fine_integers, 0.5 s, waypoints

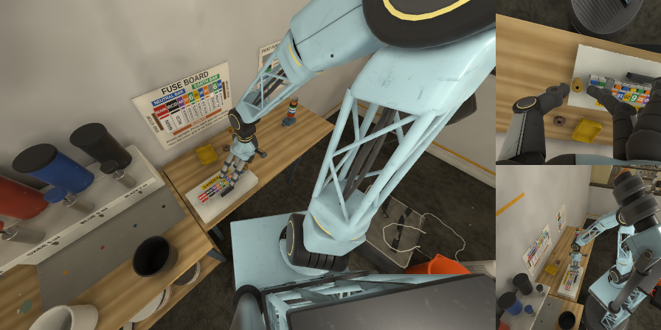R 441 141 113, 0 0 -100, -66 75 0, 31, tips 0 -28 176, 30 125 157, 0 26 178, -30 124 157. Camera 10 193 756, 55 -8 -83, -15 -99 0
44077,14055,11262,11086,-29364,-5,3055,0,-2796,17601,3034,12462,15670,0,2589,17792,-3034,12440,15692

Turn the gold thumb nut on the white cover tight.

44080,14030,10867,19577,-24568,-111,3059,0,-2812,17596,3034,12469,15662,0,2601,17786,-3034,12357,15743
